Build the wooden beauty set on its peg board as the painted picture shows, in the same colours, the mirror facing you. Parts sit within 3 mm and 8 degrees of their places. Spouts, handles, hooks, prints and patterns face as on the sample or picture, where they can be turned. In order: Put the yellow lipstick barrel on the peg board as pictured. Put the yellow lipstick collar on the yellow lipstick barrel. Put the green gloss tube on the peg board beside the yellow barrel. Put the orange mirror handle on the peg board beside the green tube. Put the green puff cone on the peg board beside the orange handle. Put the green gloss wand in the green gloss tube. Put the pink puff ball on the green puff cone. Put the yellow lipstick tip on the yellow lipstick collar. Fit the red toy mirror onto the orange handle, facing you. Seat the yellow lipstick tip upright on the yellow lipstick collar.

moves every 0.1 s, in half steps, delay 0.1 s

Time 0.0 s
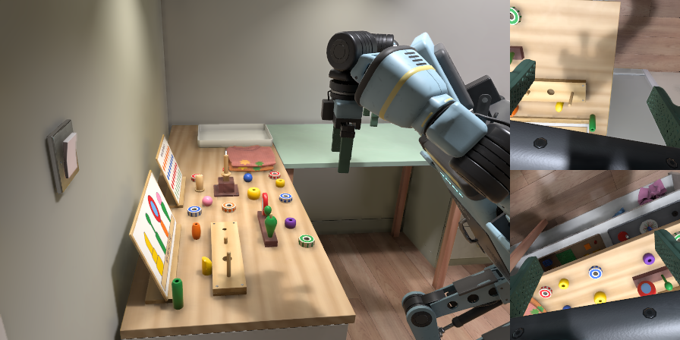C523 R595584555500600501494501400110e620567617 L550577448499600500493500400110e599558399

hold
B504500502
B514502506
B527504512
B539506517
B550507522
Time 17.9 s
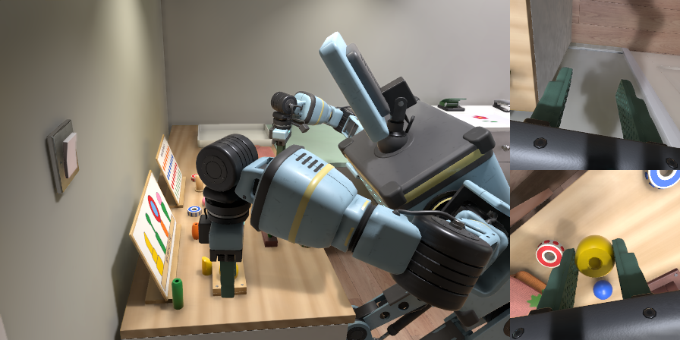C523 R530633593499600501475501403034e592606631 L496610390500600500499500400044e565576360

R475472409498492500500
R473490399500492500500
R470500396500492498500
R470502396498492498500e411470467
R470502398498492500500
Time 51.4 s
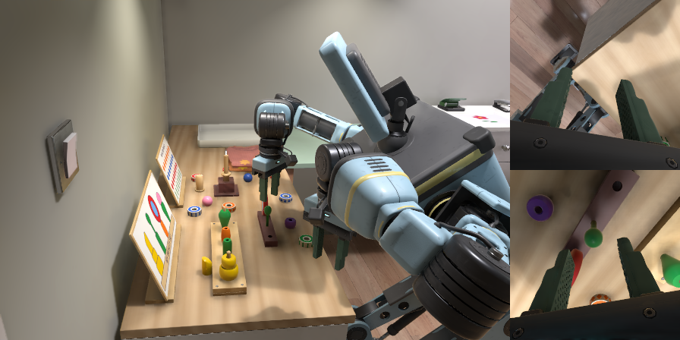C523 R518634519500600500439500421044e532588594 L545624425500600500431500572044e572581354

R500504502
R499524504e503502504
R499546504
R499556504
R500556502
R500540502
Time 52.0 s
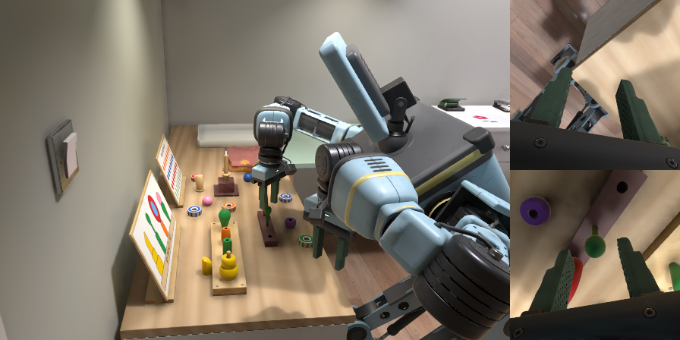C523 R518646520500600500439500421044e531592595 L545624425500600500431500572044e572581354

R500522500
R500510500
hold
hold
R500500500500502500467
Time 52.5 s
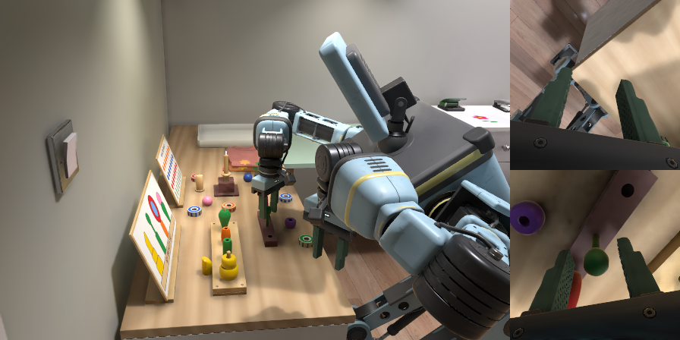C523 R518649520500600500439500421044e531594595 L545624425500600500431500572044e572581354

hold
hold
hold
hold
hold
R500480500
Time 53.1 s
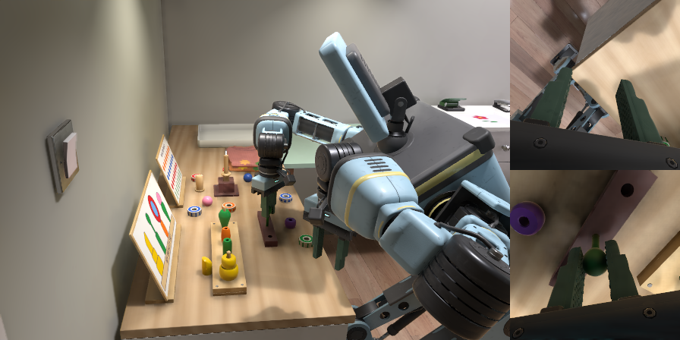C523 R518649520500600500439500421021e531594595 L545624425500600500431500572044e572581354

R500460500
R500450498
R497450496500498500500
R492454489502496500500e498470488
R485458477502492500500
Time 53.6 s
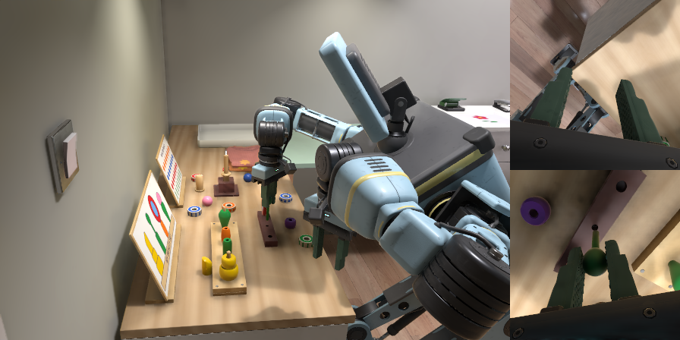C523 R517636519500600501440500420021e531588593 L545623425500600500431500572044e572581354

R472466455500480500500
R459474433500470500500
R453480420500466500500
R450482418500464500500
R450484418498466500500
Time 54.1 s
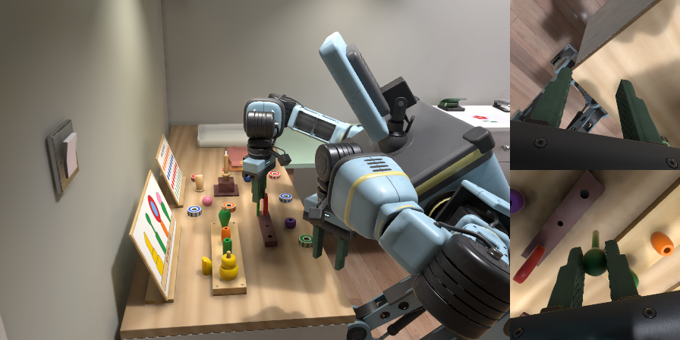C523 R508629503500600501460501408021e523585574 L545624425500600500431500572044e572581354

R450482418498466502500e480488414
R450482417500464502500
R450482418500466502500
R457486431498472500500
R467490448498478500500
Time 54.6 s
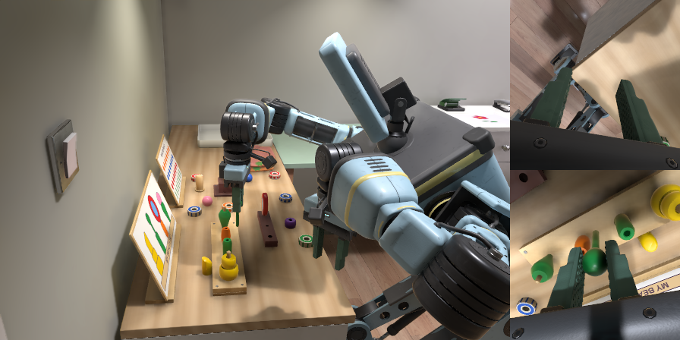C523 R493624479500600501494501400021e519583549 L545624425500600500431500572044e572581354

R482494471500486502500
R494498491500496502500
hold
hold
R500516502
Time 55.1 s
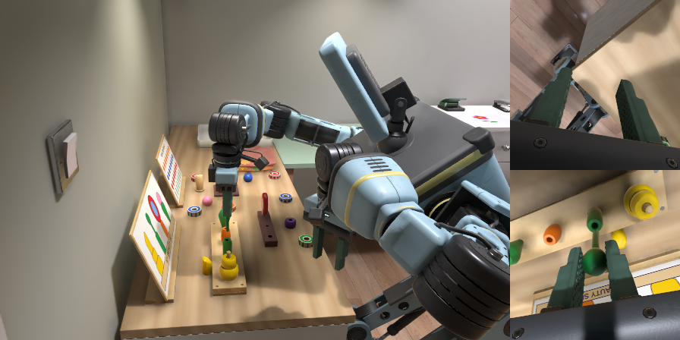C523 R491623475500600501500501400021e519583545 L545624425500600500431500572044e572581354

R498532502
R498532502
R500524502
R500518500
R500516500
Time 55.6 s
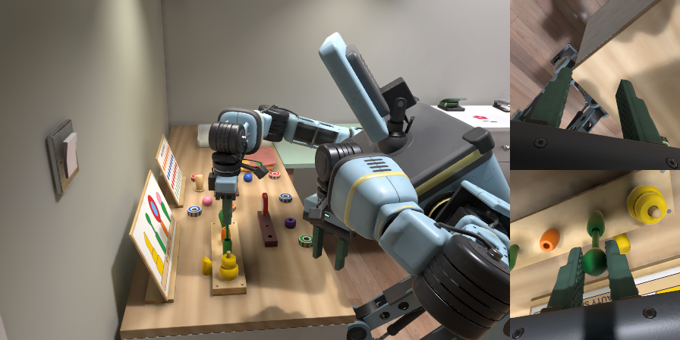C523 R491630476500600501499501400021e518587546 L545624425500600500431500572044e572581354

R500522500
R500528500
R500526500
R500516500
R500508500
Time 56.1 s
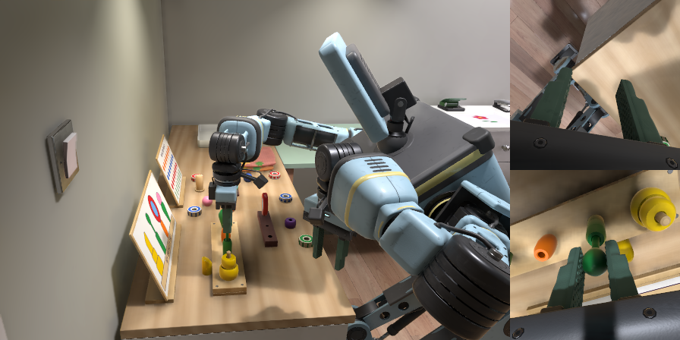C523 R490636476500600501499501400022e517590547 L545624425500600500431500572044e572581354

hold
hold
R500506500500500500522
hold
R500504500
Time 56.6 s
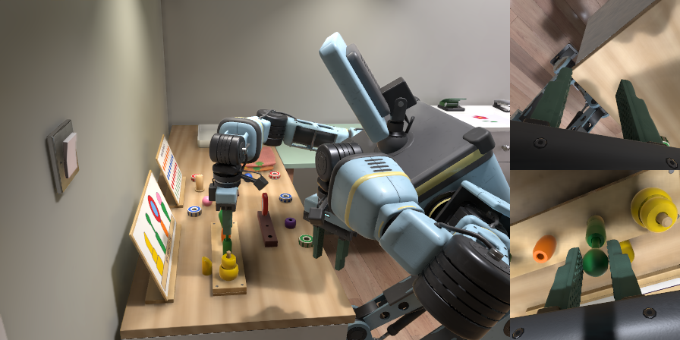C523 R490637476500600501499501400039e517590547 L545624425500600500431500572044e572581354

hold
R500494500
R500472500
R500446500
R500426500
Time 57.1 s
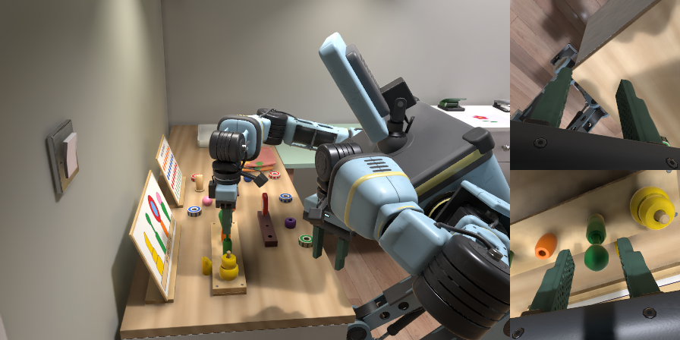C523 R490630476499600501499501400043e517587546 L545624425500600500431500572044e572581354

R500418502
R497418513e514454499
R492426530500500500514
R484450559500498500500
R477480585500496500500
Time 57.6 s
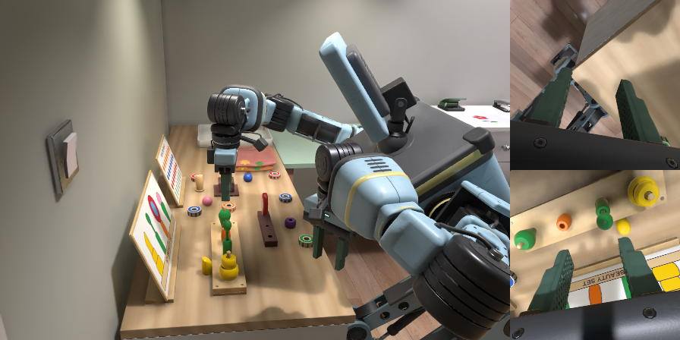C523 R488610485499600501500501400057e520577549 L545624425499600500431500572044e572581354

R475510595500496498500
R473530598500496498500
R475536595500494500500
R475536595e511520573
R475536595502496500500
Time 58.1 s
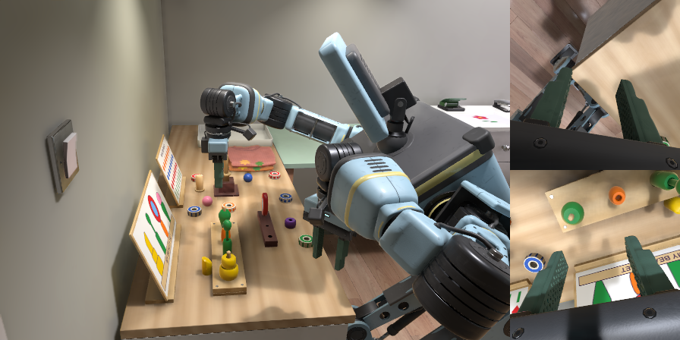C523 R481618512500600500505500400057e522583571 L545623425499600500431500572044e572581354

R475536595502496500500
R475538595500496500500
R475536597500496502500
R477536597502496500500
R477534595502496500500
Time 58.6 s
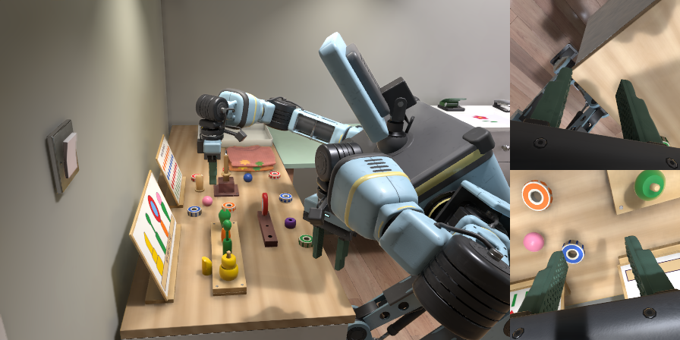C523 R474628538500600501509501400057e528591588 L545624425500600500431500572044e572581354

R475536595500496500500e524518546
R477538593500496500500e525512542
R478550582e524522536
R483562567502496502500
R490564541
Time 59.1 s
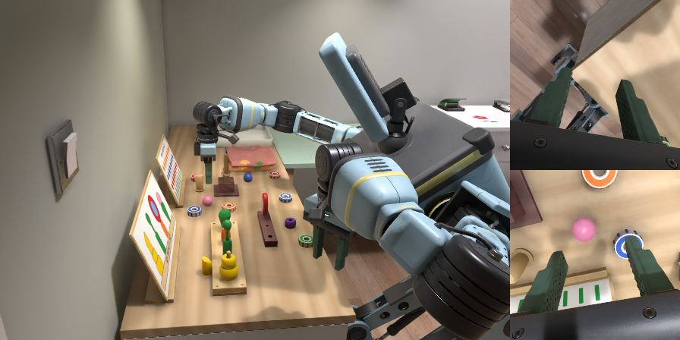C523 R469642560500600501513501401057e534597599 L545624425500600500431500572044e572581354

R495556517500500500500
R499534506
hold
hold
hold
hold
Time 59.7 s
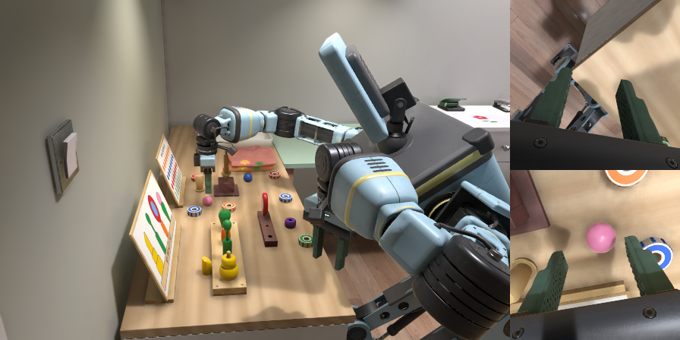C523 R469648561500600501512501401057e534600600 L545624425500600500431500572044e572581354

R496522493
R494542489
R496554493
R499552496
R502538500
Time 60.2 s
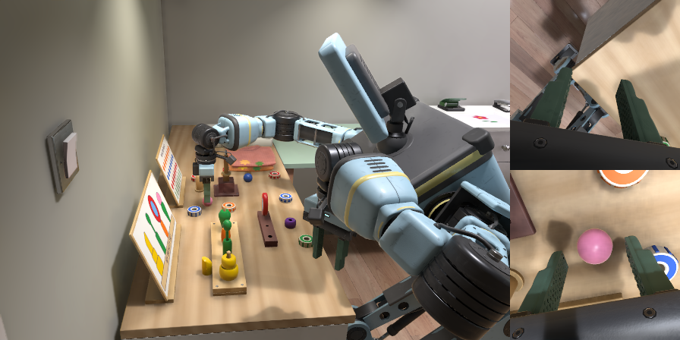C523 R468660560500600501512501401057e533605599 L545624425500600500431500572044e572581354

R500520500
hold
R500502500
R500500500500500500467
hold
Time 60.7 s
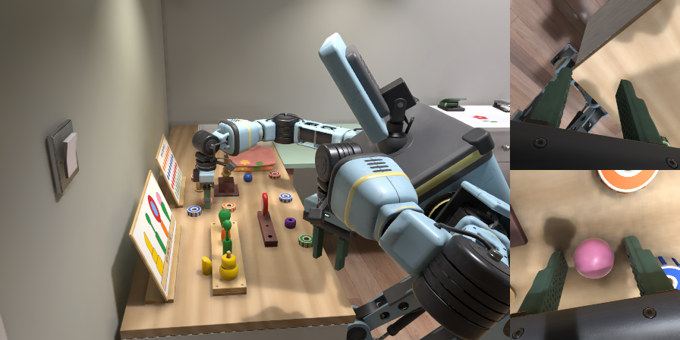C523 R468661560500600501512501401052e533606599 L545624425500600500431500572044e572581354

hold
hold
hold
hold
R500474498
R501448494
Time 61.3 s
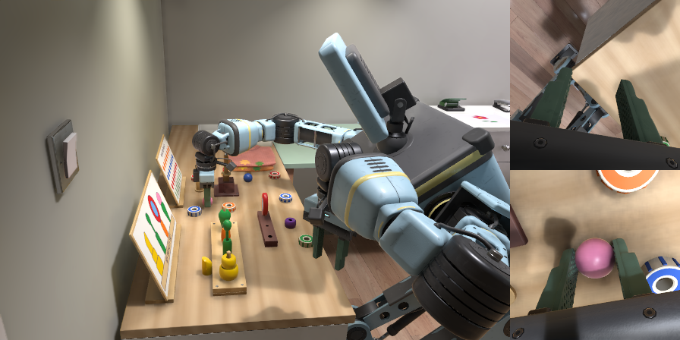C523 R468657559500600501512501401035e533605599 L545624425500600500431500572044e572581354

R508434480
R515432462e498466492
R522438440
R529450422
R531460414
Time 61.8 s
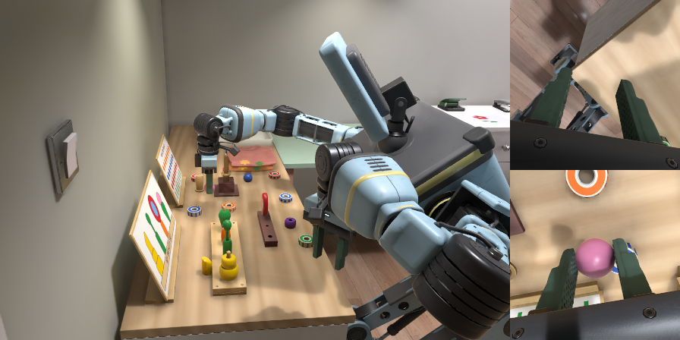C523 R473643547500600501512501401035e531597595 L545624425500600500431500572044e572581354

R531462414
R533460413498500500500
R533460411e479474457
R533462413e482470455
R532466418
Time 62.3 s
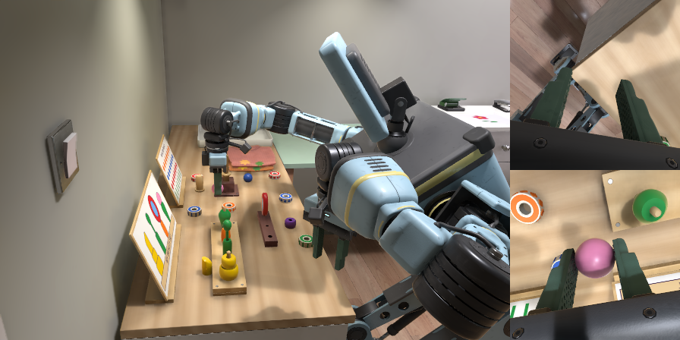C523 R482632523499600501512501401035e525591584 L545623425500600500431500572044e572581354

R525486433
R517506454
R510510478
hold
hold
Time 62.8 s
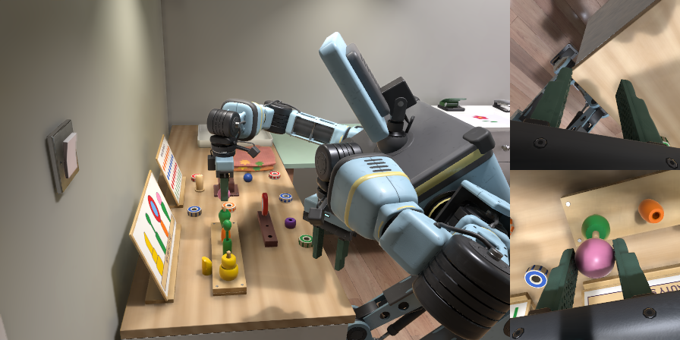C523 R486631512499600501512501401035e523590578 L545624425500600500431500572044e572581354

hold
hold
R502518500
R504532499500498500500
R502532500
R500524500
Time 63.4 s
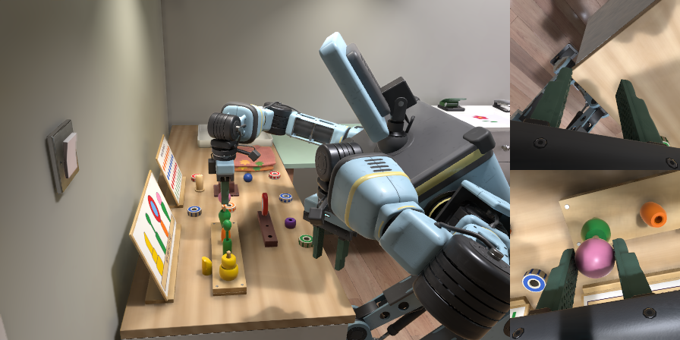C523 R486635512499600501513501401035e523593579 L545624425500600500431500572044e572581354

R500518500
R500516500
R500518500
R500516500
R500510500
